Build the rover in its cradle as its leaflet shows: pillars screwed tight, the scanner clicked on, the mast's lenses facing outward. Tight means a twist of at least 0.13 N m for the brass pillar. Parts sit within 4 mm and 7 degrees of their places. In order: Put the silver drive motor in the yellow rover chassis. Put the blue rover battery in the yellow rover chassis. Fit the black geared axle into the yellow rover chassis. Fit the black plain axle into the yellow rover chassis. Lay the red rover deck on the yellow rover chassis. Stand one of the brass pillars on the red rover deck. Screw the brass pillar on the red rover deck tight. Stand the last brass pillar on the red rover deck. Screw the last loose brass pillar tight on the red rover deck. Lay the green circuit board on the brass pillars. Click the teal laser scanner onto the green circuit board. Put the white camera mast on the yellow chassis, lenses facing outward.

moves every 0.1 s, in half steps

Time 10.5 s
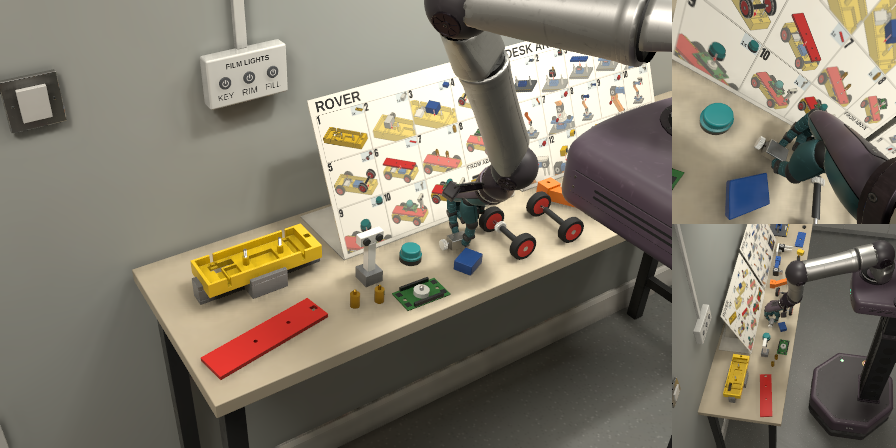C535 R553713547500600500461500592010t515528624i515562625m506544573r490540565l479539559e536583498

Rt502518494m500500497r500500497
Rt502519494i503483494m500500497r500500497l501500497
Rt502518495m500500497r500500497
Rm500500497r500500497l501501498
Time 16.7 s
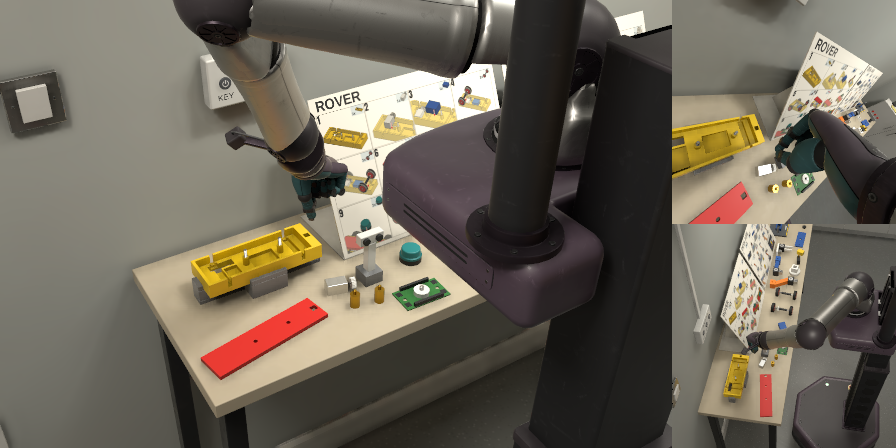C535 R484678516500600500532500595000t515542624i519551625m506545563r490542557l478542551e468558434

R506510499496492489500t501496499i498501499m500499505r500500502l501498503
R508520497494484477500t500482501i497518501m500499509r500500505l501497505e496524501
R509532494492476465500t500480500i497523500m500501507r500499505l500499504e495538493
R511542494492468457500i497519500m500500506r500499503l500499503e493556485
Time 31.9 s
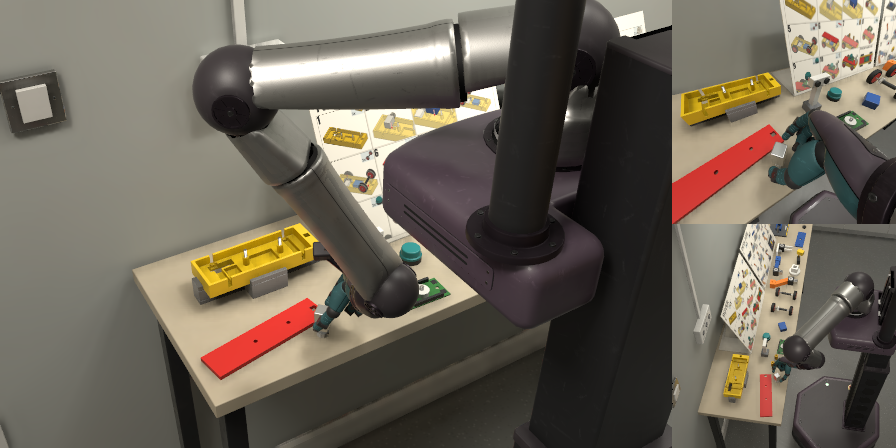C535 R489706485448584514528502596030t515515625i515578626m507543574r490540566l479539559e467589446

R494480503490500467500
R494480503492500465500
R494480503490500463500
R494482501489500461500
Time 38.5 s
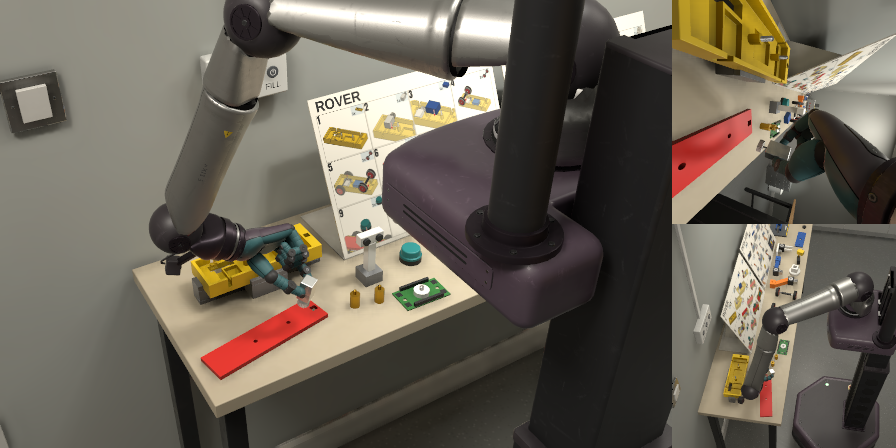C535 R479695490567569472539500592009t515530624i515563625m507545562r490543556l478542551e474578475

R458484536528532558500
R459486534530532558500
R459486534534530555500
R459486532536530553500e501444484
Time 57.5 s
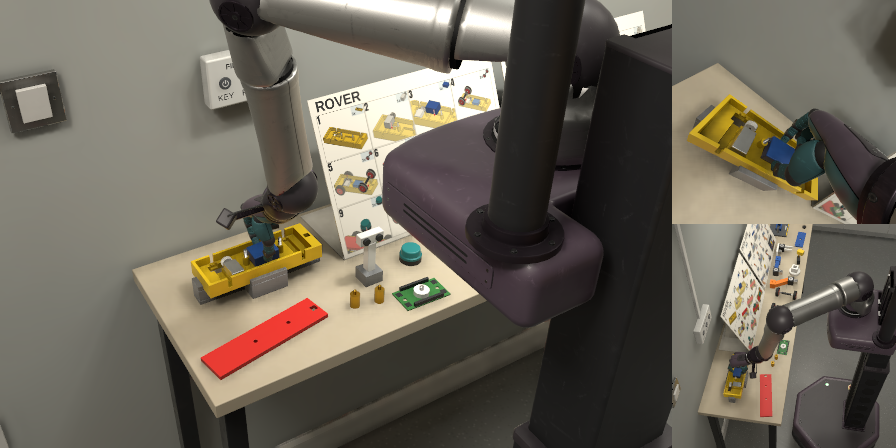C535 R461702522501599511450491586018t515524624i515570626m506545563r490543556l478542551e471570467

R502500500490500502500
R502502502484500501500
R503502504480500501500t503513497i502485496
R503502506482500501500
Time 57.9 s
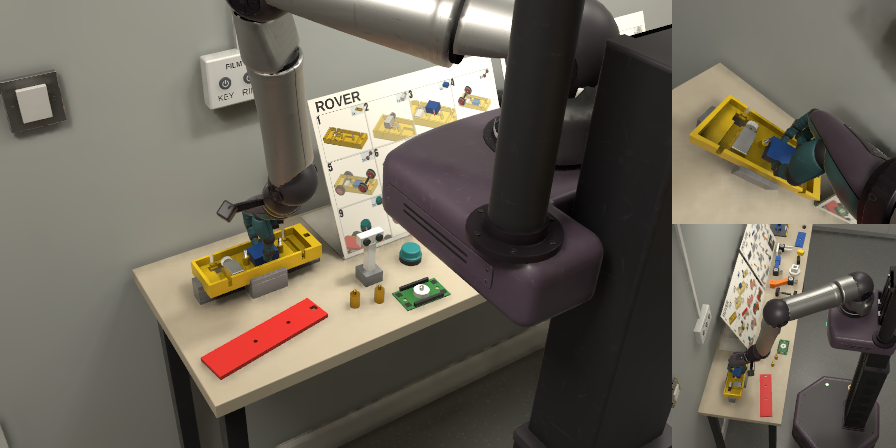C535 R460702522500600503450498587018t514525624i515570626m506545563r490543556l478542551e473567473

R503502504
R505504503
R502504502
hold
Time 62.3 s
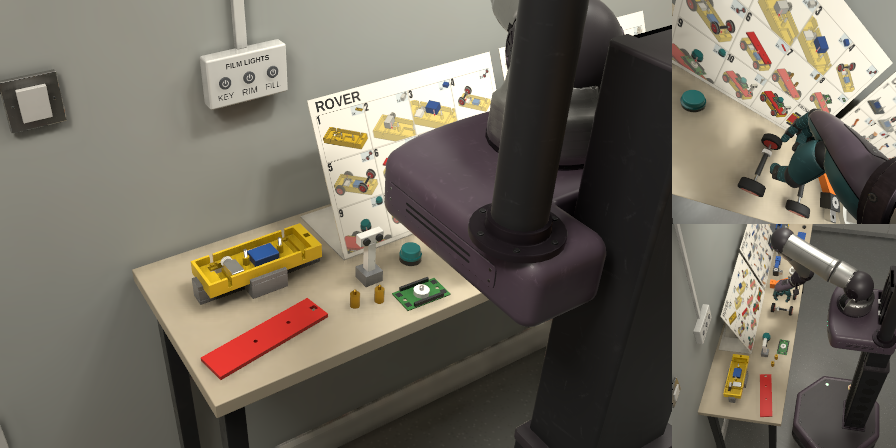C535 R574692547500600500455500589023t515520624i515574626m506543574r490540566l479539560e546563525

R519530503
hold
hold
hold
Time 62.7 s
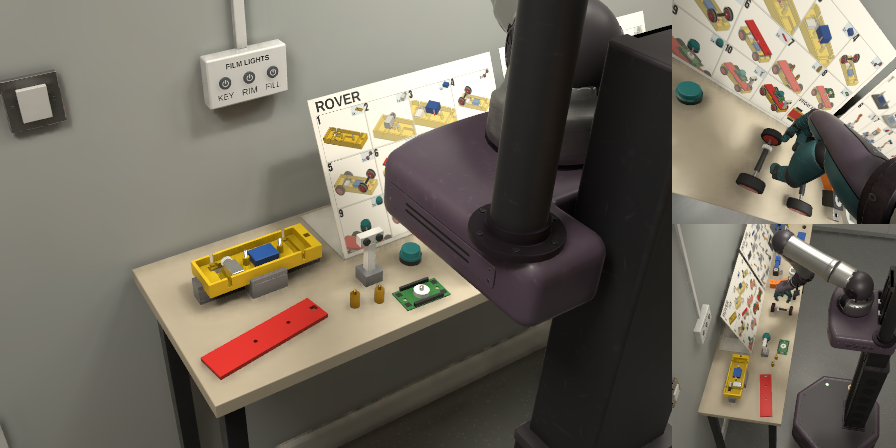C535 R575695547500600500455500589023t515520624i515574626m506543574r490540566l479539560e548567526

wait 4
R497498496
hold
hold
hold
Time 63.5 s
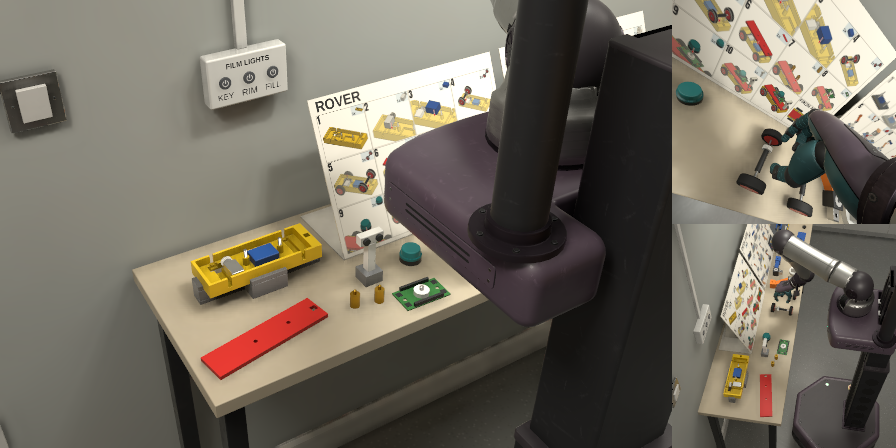C535 R575695547500600500455500589023t515520624i515574626m506543574r490540566l479539560e548567526

hold
Rt500498501i500503500m500500501
Rt500485501i500518498m499504510r500500506l500500501
Rt500465497i501534494m498527535r498507527l500500515
Rt501452486i505547484m497565538r496544548l496520540
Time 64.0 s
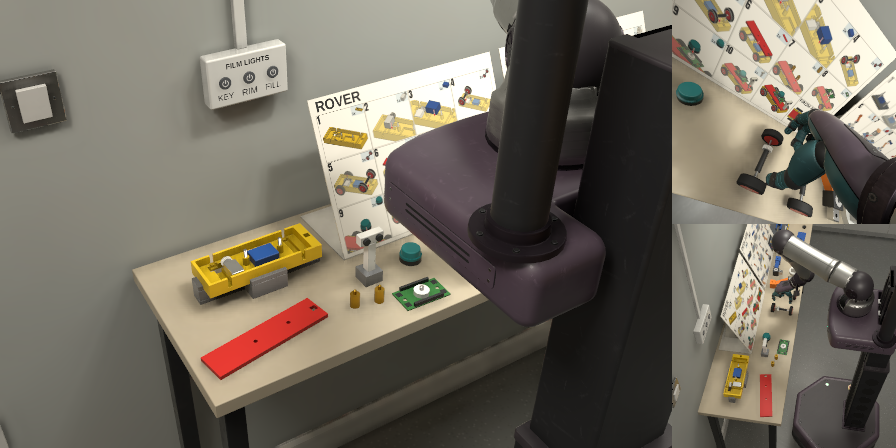C535 R575695547500600500455500589048t514506625i515591624m505548588r489540575l479538563e548567526

Rt500459483m498579522r496583534l492562539
Rt498476485m500558501r499576514l490581511
Rt500491492i502509494m501526494r499550491l494566485
Rt501497495m501511495r501519491l498531480
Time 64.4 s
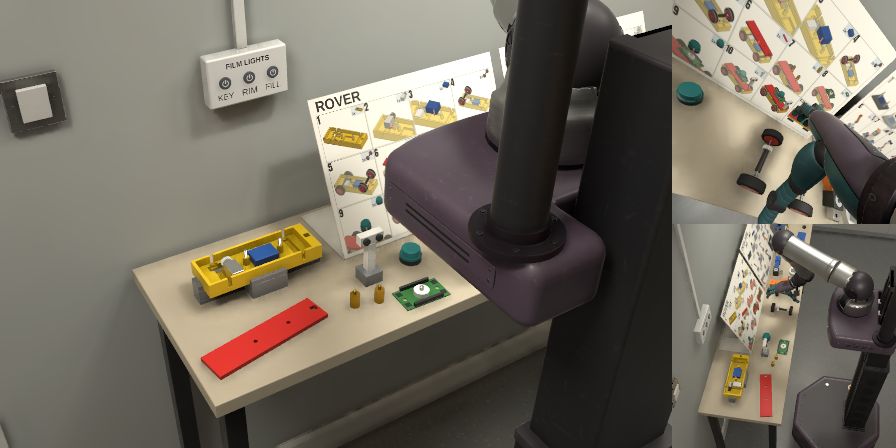C535 R575695547500600500455500589096t514465608i520627609m504625611r488625608l469620590e548567526

Rt501499498l500510490
R500506498t500504504i501495504m500497504r500497504l503496504
R500520498i501495504m500496504r500496504l502495505
R500534498500502500500i500495504m500495504r500495504
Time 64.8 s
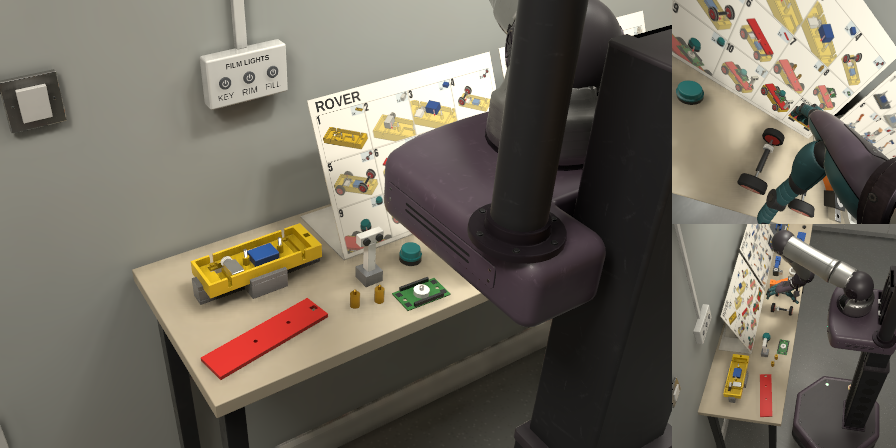C535 R575696547500600500455500589096t515468611i521624611m504625613r488626609l471619590e548568526

R502544500t500504503i500496503m500495504r500495504l501498502
R502548500i500496503
R502548500t500503502
R500544498t500502502i500501500m499500500
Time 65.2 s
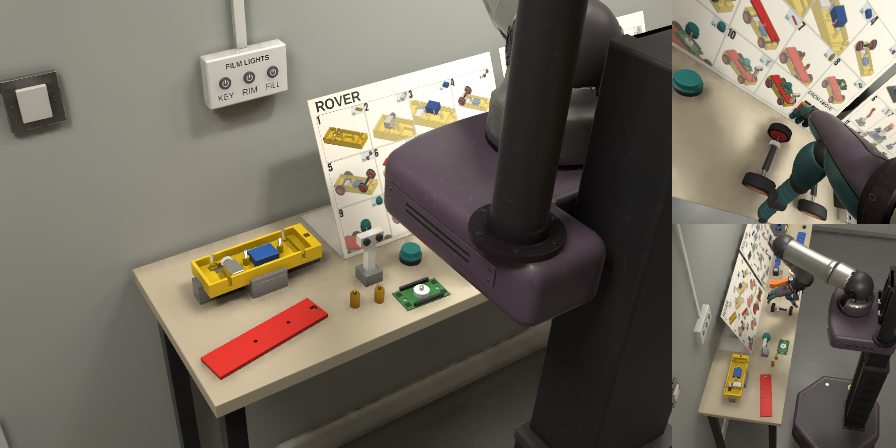C535 R575704547500600500456500590096t515471613i521620614m504621616r488622613l472618591e550574526

R500538498t500501501i500500501m500499501
R500526498t500501500m500499500
R500514498t500502501i500498501
Rt500501500i500499500
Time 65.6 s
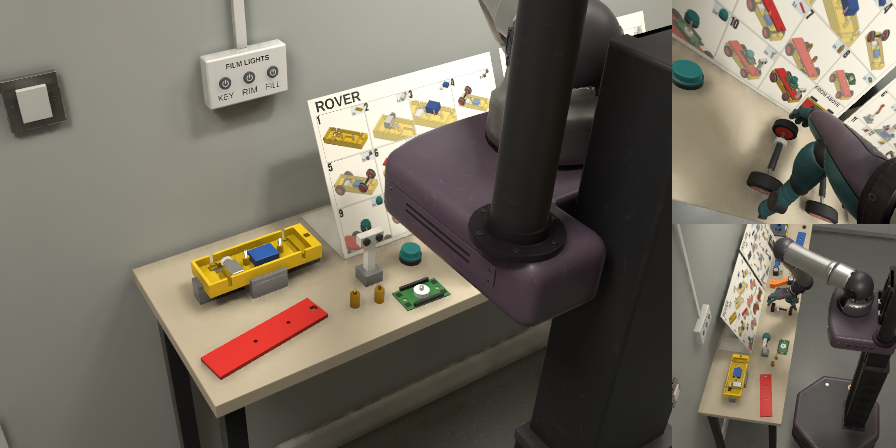C535 R575708547500600500456500590096t515473614i521621615m504620616r488621613l472618591e551579526

R500500498m500501500
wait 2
Rt500504503i500496503m500495504r500494504l500497503
R500500498500502502500t500505503
Ri500496503m500494504r500494504l500496504
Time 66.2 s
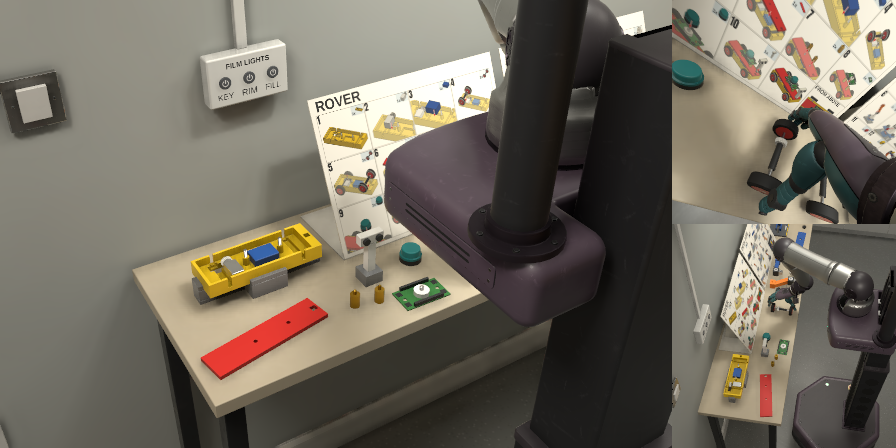C535 R575709547500600500456500590096t515477617i521617617m504617620r488616616l472615594e551579526

Ri500496503m500494503r500494503l500495504
R502498498i500496503m500494503r500494503l500495504
Rt500501501i500495503m500495503r500495503l500495504
Rt500502502i500494504m500495503r500496503l500495503
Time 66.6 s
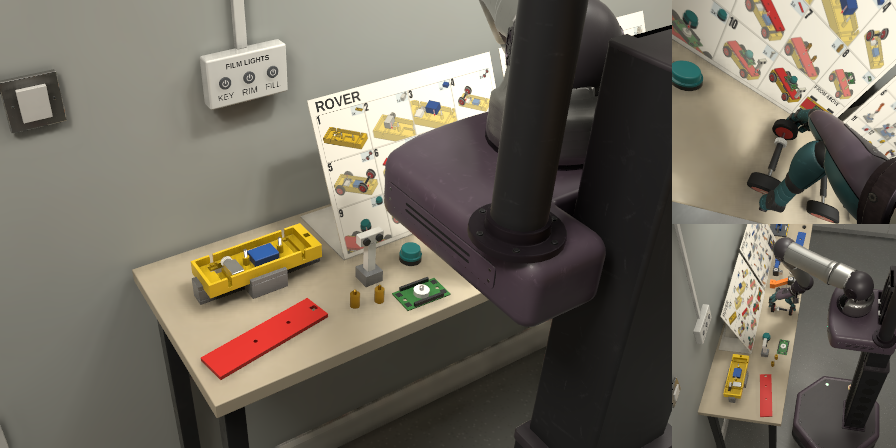C535 R575709547499600500457500590096t515479618i521613621m504611623r488610620l472609599e551579526

Rt500503502i500499500m500495502r500496502l500496503
Rt500503502m500499500r500495501l500494504
Rt500503501i500491504m500498501r500494501l500495503
R501502496500500498500t500508502i500488504m500497500
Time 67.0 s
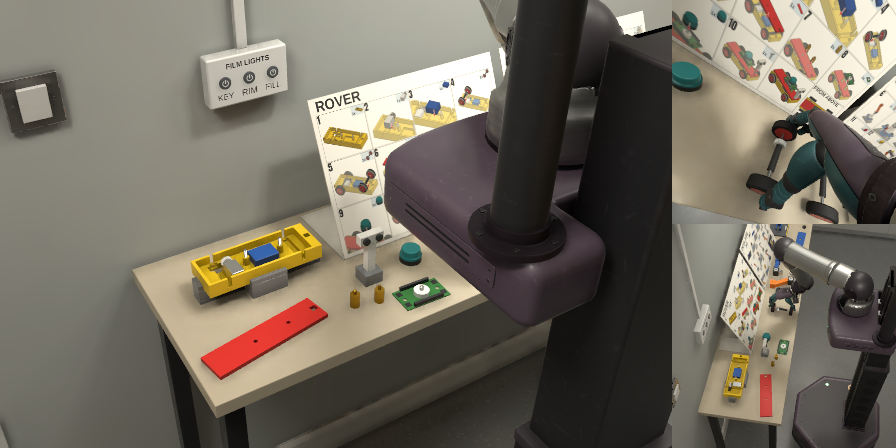C535 R575708547499600500457499590096t515480619i521613621m504609624r488605621l472603603e551579526

Rt500513503i499486505m500495501
Rt500513503m500495501
Rm500494501
Rt499509502m500493501r500498500
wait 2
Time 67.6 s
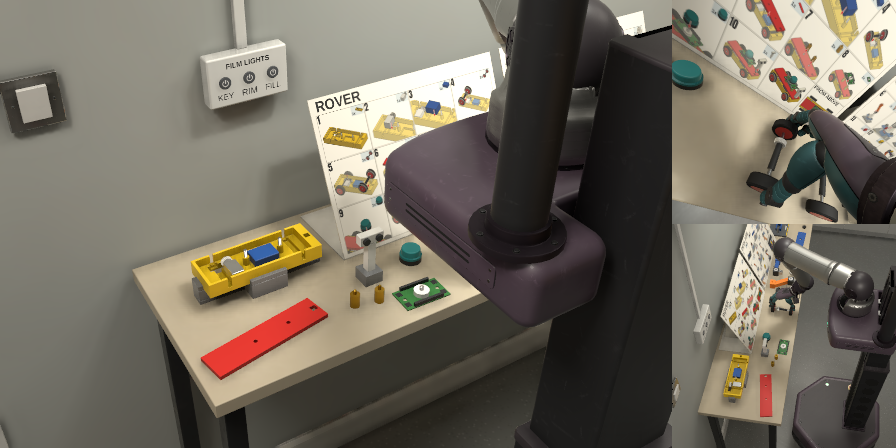C535 R575708547500600500457500590096t515484621i521613621m504610624r487602622l472602603e551579526

R500482500
R498458498
R498420498e479430498
R488392492e466406492
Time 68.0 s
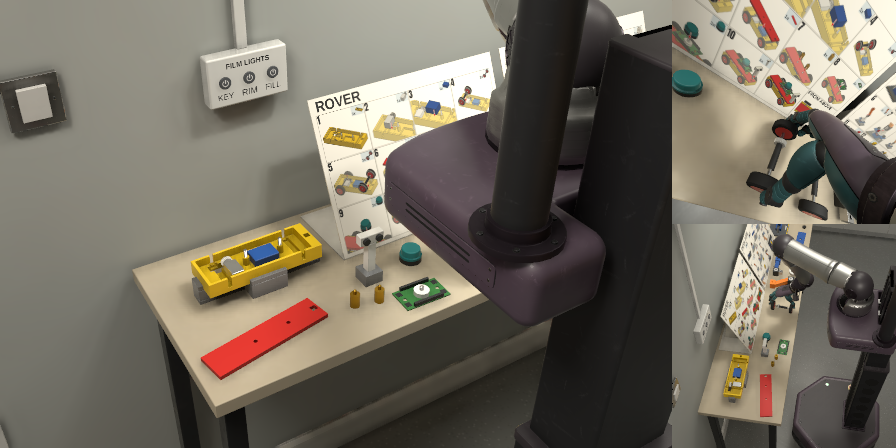C535 R575701547500600500457500590096t516484621i521613621m504610624r487602622l472602603e550574526

R462384480
R429396464500498500500t498508502m500492502r501500500
R395426447
R375454436500496500500
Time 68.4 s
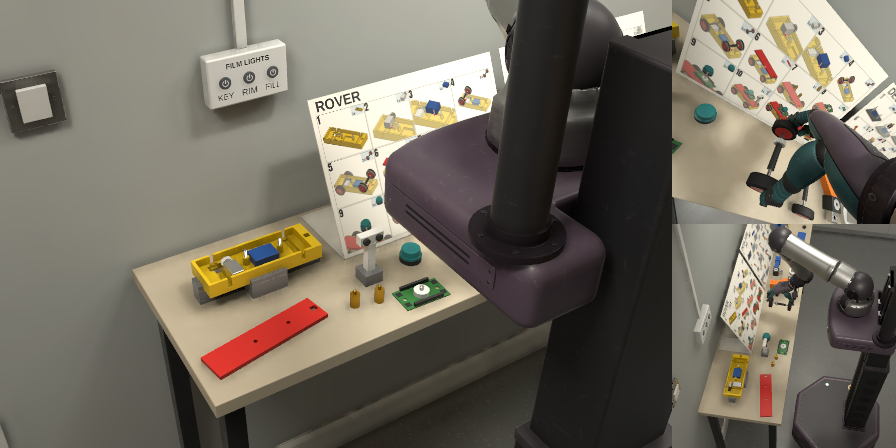C535 R563686542500600500456500590096t515483620i521612621m504609625r488602622l472602603e540558523

R364478430e401464467
R360488429498496500500e396478461
R359492427498496500500t497508501i499486505
R361492427
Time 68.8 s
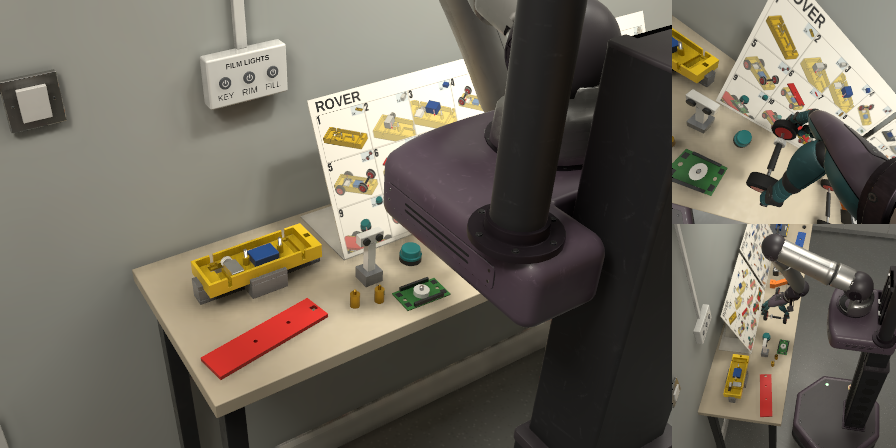C535 R544684533500600500455500589096t515484621i521613621m504610625r488602622l472602603e524553518

R360492429500496502500
R359492435500496502500
R356494442500496500500
R353494450500496500500e400476416
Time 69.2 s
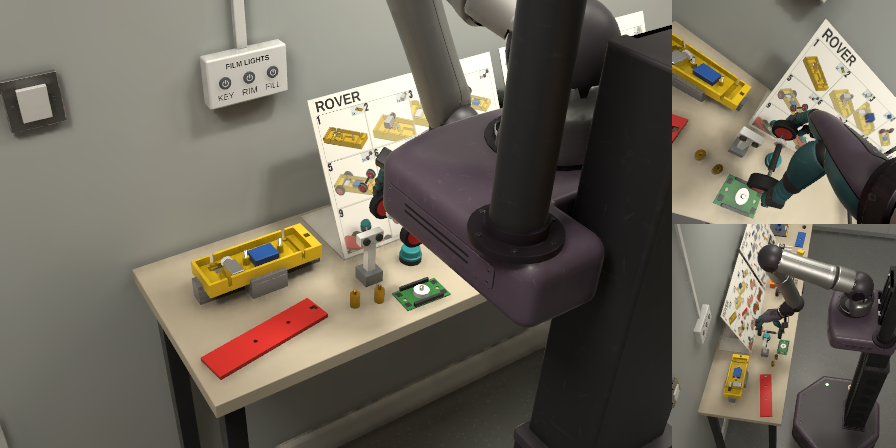C535 R520683523500600500453500588096t514483620i521612621m504609625r488602622l472602603e508549509

R351494459500496500500t500508502m500493501
R348492468
R347492474500496500500
R346492478
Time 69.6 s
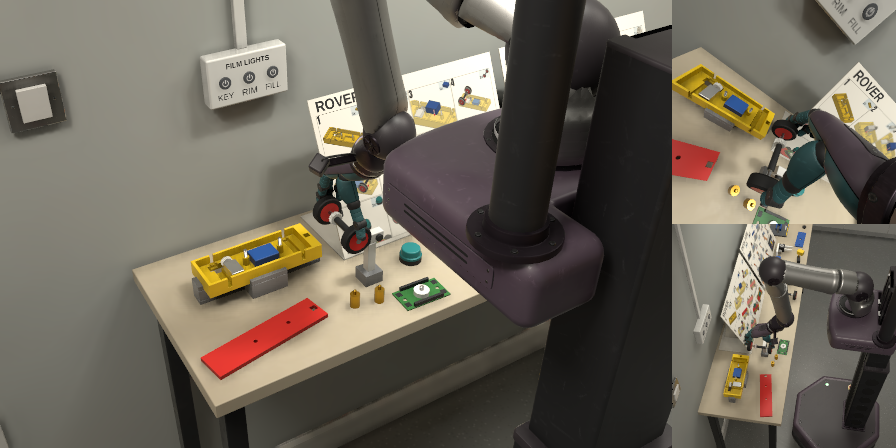C535 R493682517500600500451500587096t515483620i521612622m504609625r488602622l472602603e493545494

R346492480500496500500
R344492480
R345492482500496502500
R346496480
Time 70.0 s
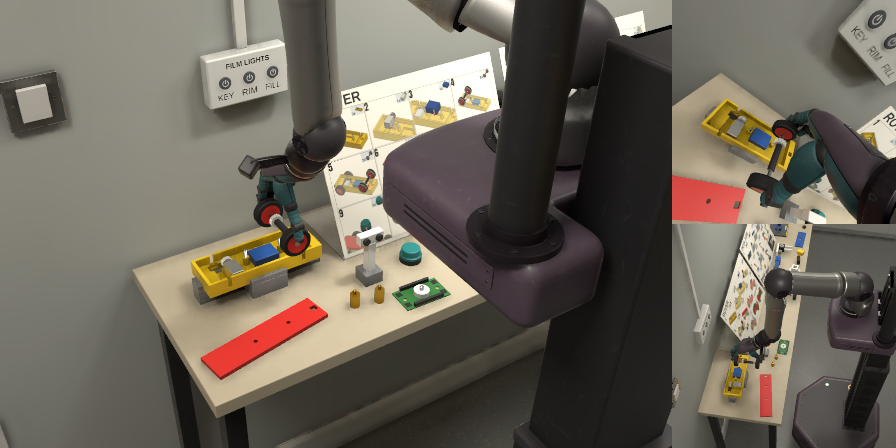C535 R467681515500600500450500586096t515483620i521612622m504609625r488602622l472602603e484543480

R349508482500496500500
R359526482500496500500
R392556484
R433580489
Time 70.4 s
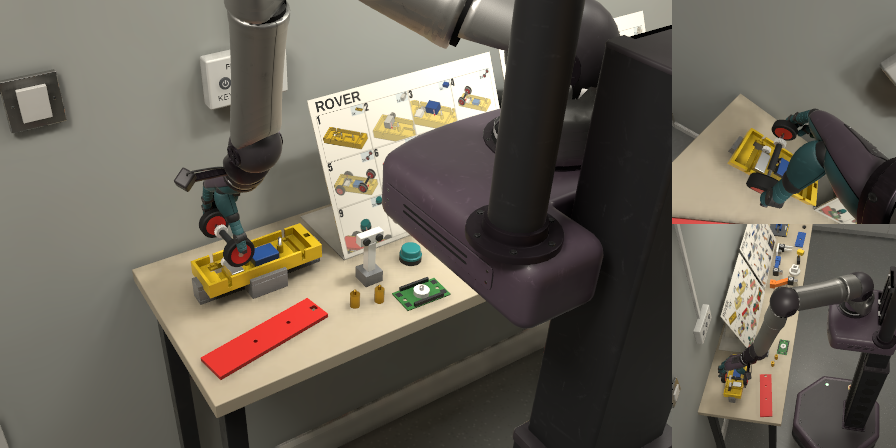C535 R447685513500600500448500585096t515483620i521612622m504609625r488602622l472602603e475549467

R471582495
R492568499t499507502r501499500
R500540500
Ri498485505
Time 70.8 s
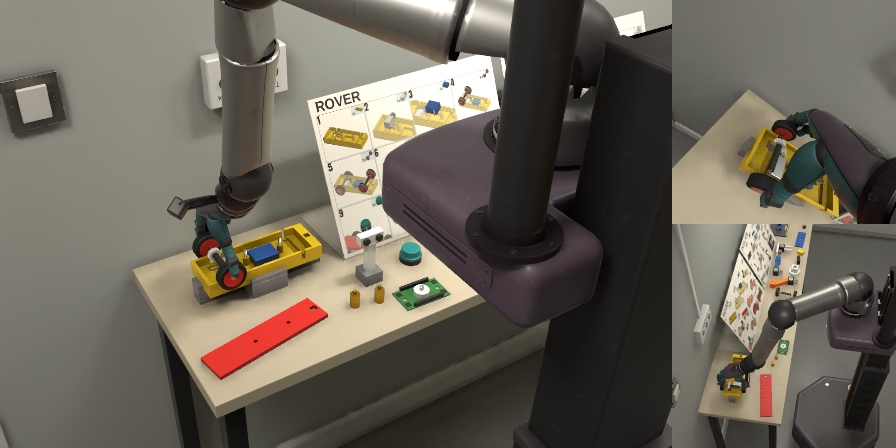C535 R443697512500600500448500585096t515483620i521612622m504609625r488602622l472602603e471561466

hold
hold
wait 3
R506498499
hold
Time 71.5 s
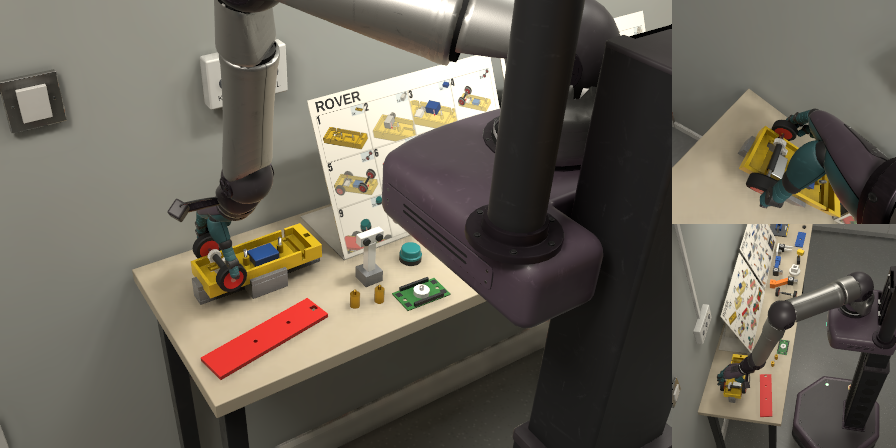C535 R443697512500600500448500585096t515482620i521612622m504609625r488601622l472602603e471562466

hold
R504498499
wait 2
R504500499
R504504499
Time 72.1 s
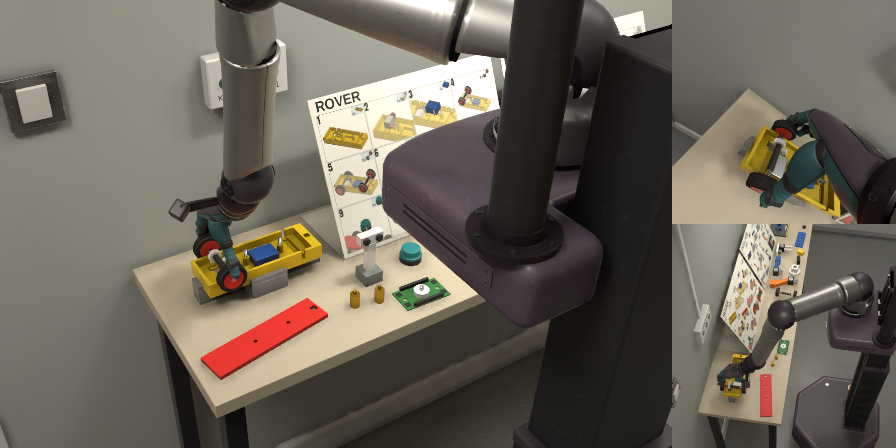C535 R443698512500600500448500585096t515483620i521612622m504609625r488601622l472602603e471562466

R504508499
R504510499
R502508500
R502508500
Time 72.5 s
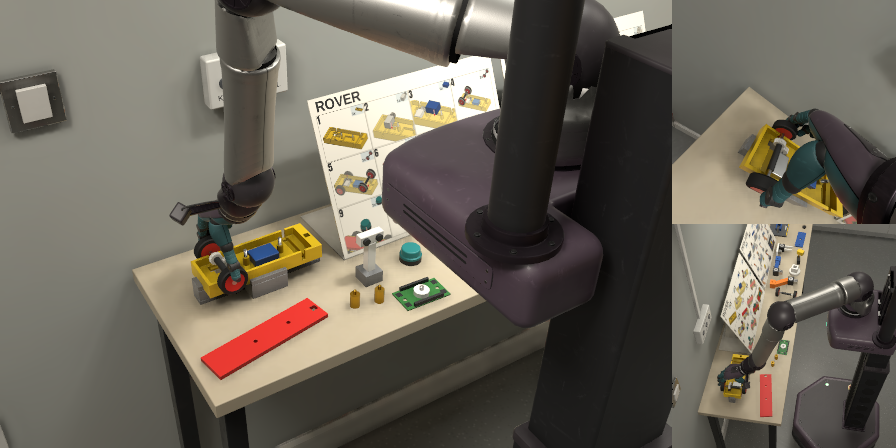C535 R444699512500600500448500585096t515483620i521612622m504609625r488601622l472602603e471563466

R502510500
R502510500
R504512499
R504510499
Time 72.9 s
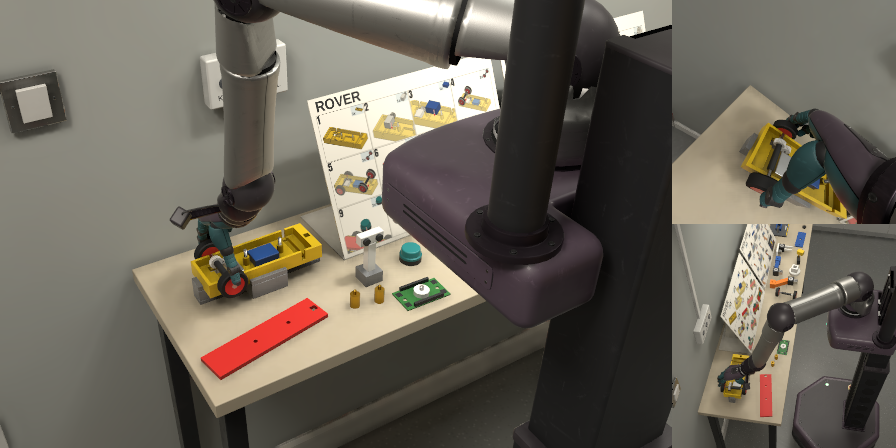C535 R443701512500600500448500585096t515482620i521612622m504609625r488601622l472602603e471565467

R504510499
R502510500
R502512500
R504512499
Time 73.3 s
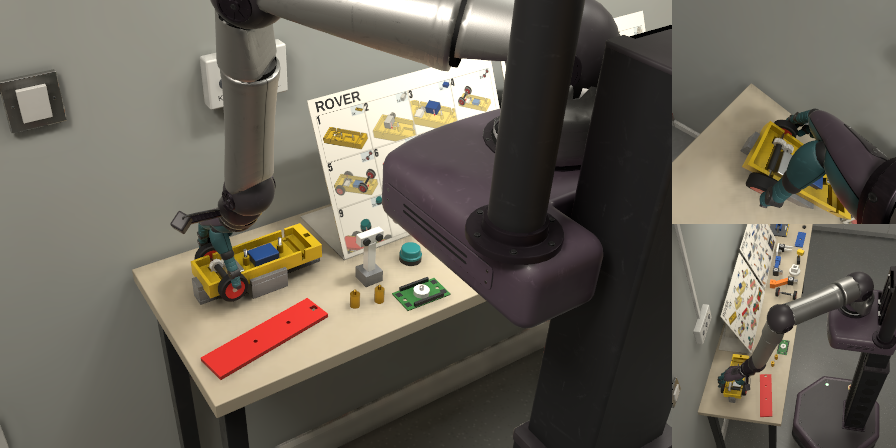C535 R443703512500600500448500585096t515482620i521612622m504609625r488601622l472602603e471567467

R504510499
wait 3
Rt499504501i500493503m500497501
Rt501500500i500499500m500499500
Rt500498499i500502499m500502499r500502500l500502499
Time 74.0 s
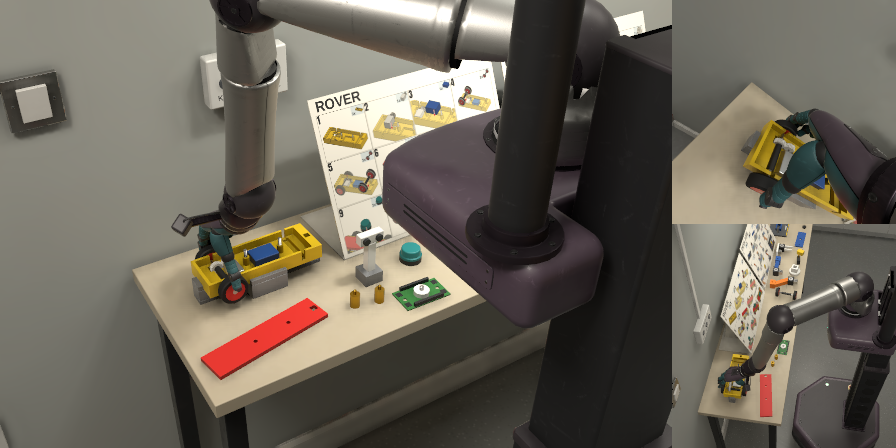C535 R444704513500600500448499585096t515481620i521613621m504609625r488601622l472602603e471568467

Rt500496497i499503497m500504497r500505500l500505497
Rt499494496i499509493m500508494r500512496l500511493
Rt502491493i500510492m500510493r500518491l500511492
Rt499496497i500509492m500507495r500513493l500508494
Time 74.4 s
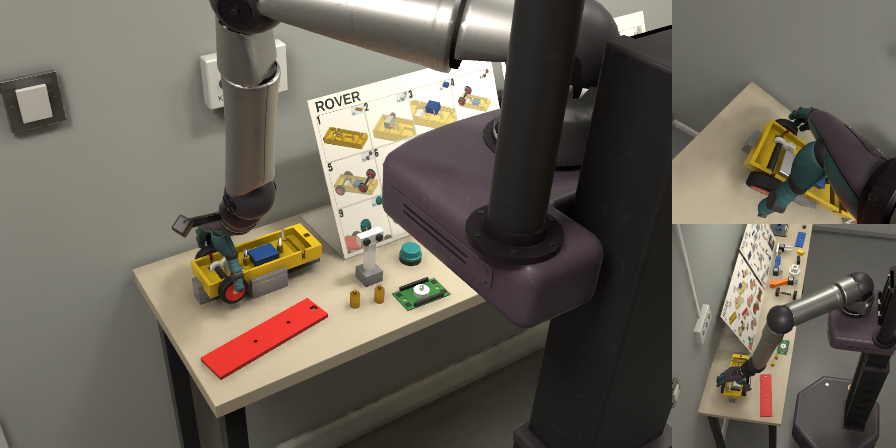C535 R444705512500600500448500585096t516473614i521622615m504618618r488616616l472613596e471569467

Rt500500499i501500499m500503498l500504496
Rt499502501i500496502
Rt500501501l500502498
hold
Ri500499501
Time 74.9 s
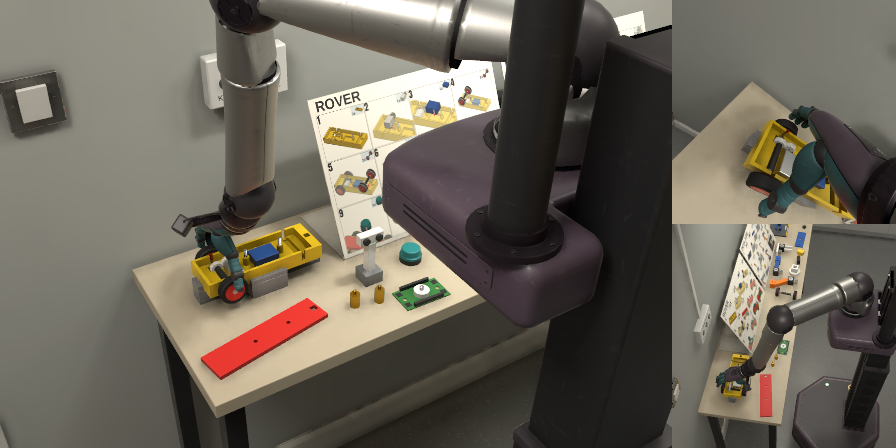C535 R444704512500600500448500585096t515474615i521619615m504620617r488620614l472614595e471569467

hold
R502498500
R502494500
R502478500
R502454500
R502416500
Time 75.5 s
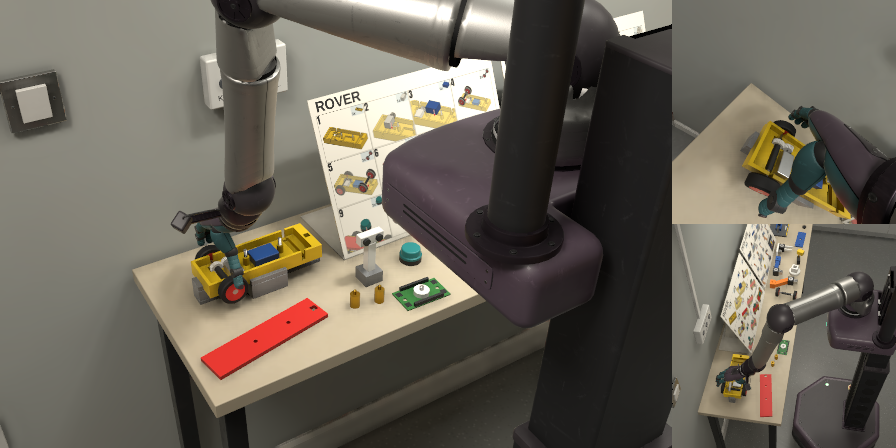C535 R444703512500600500448500585096t515475615i521619616m504620617r488620614l472614595e471566467

R504386499
R511360502
R523354506
R556370517
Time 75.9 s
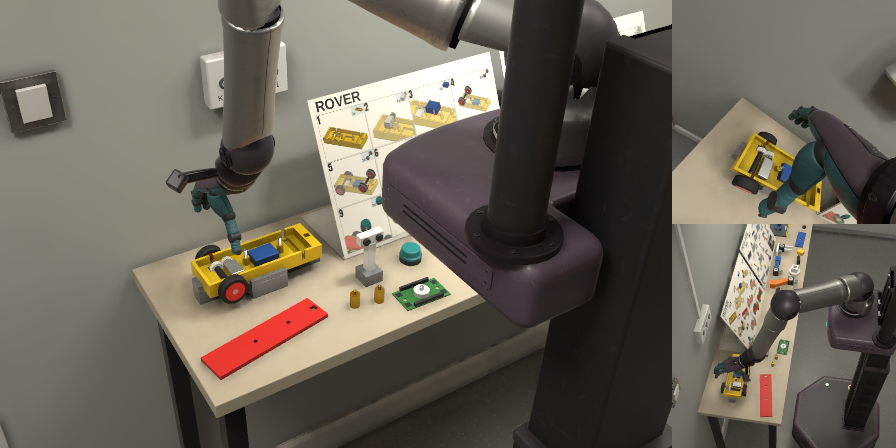C535 R444682513500600500448499585096t515475615i521619616m504620617r488620614l472614595e475547465

R592400529
R625444539498502500500e570428577
R642480544498504500500e570462597
R650504545
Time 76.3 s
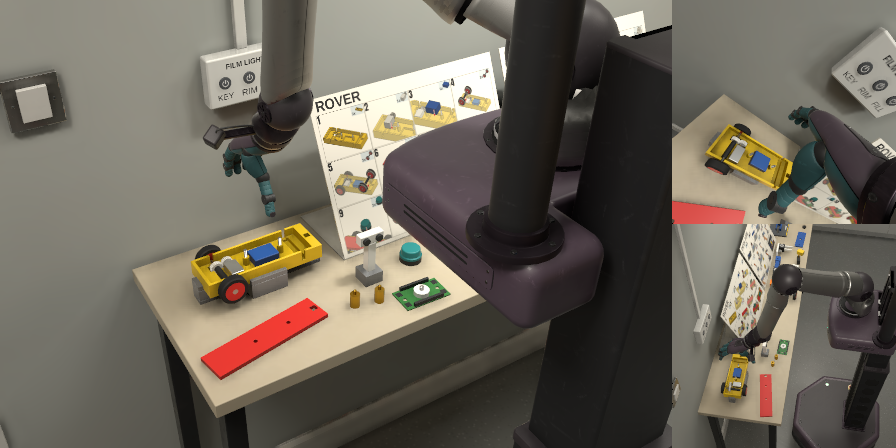C535 R461670518500600500449500586096t515475615i521619616m504620617r488620614l472614595e486533474

R652514547500504500500
R654518546
R656520546500504500500
R654520546
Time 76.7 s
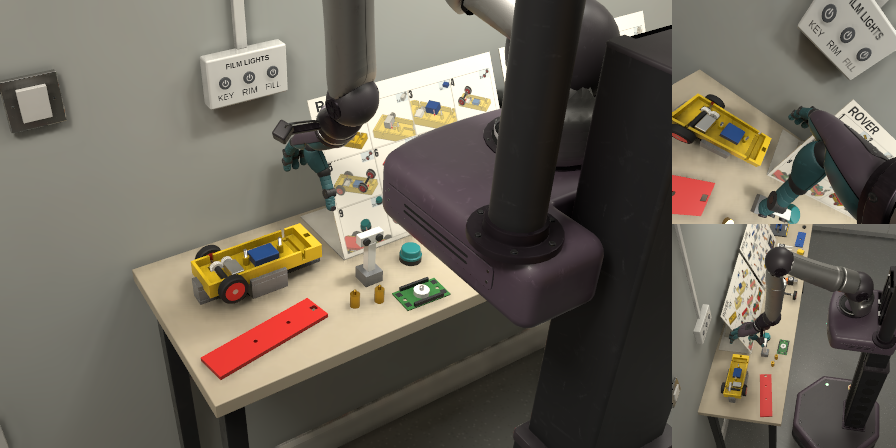C535 R486673526500600500450500587096t515475615i521619616m504620617r488620614l472614595e498534492

R654520546
R654520546500504500500
R654522546
R654520546500504500500e608528574
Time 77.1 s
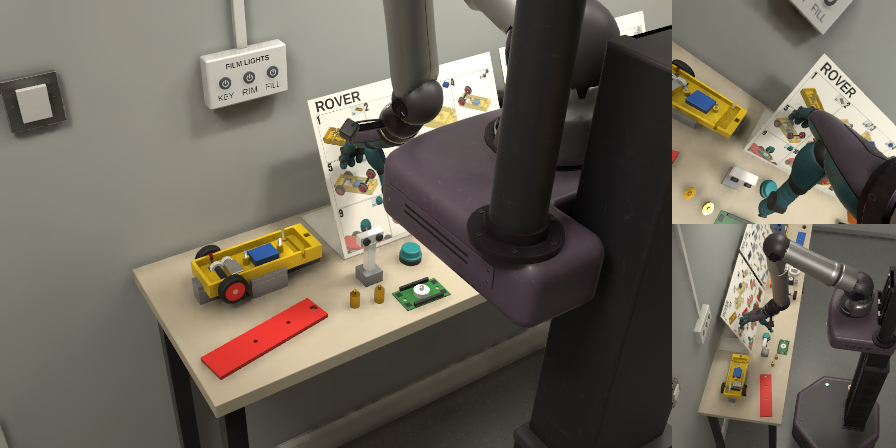C535 R510676533500600500452500588096t515475615i521619616m504620617r488620614l472614595e514538507

R656520546e611528566
R656520546500504500500e614528557
R654520546e618530550
R654520546500504500500e619530542
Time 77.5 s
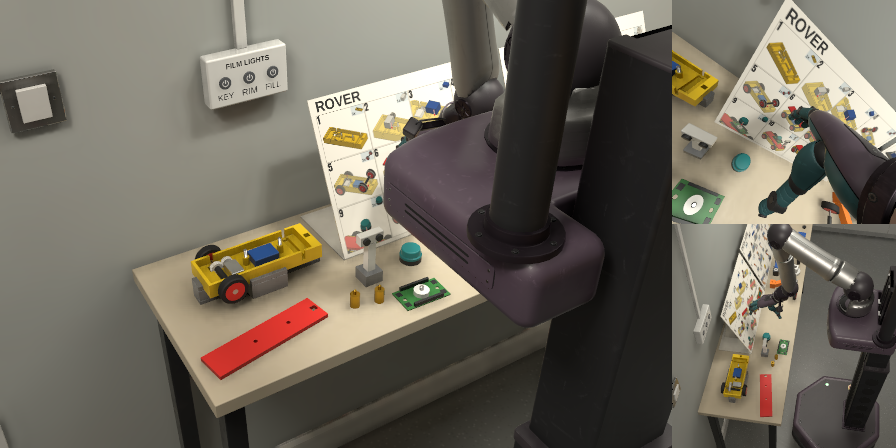C535 R535679540500600500453500588096t515475615i521619616m504620617r488620614l472614595e533542517

R654520546e618530534
R654520546500504500500e610532525
R654520546e609534520
R654520546500504500500e604536514
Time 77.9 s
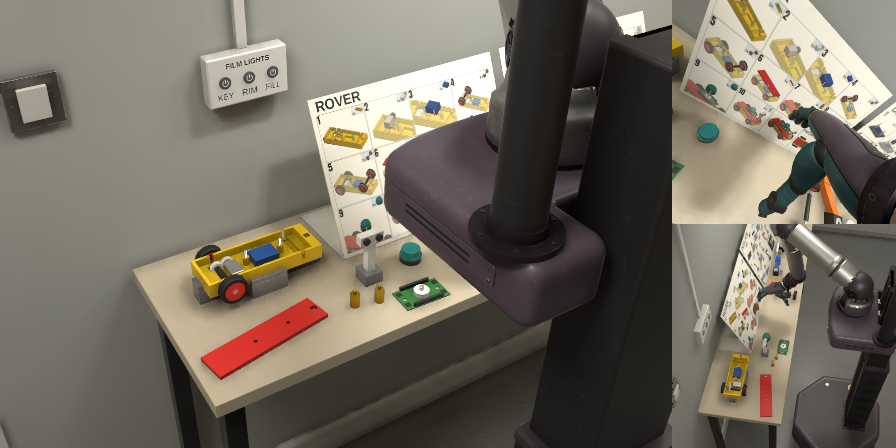C535 R559683548500600500455500589096t515475615i521619616m504620617r488620614l472614595e551547521

R654520546e601538509
R654520544500504500500e596544506
R650522545e590552503
R639526541500504500500
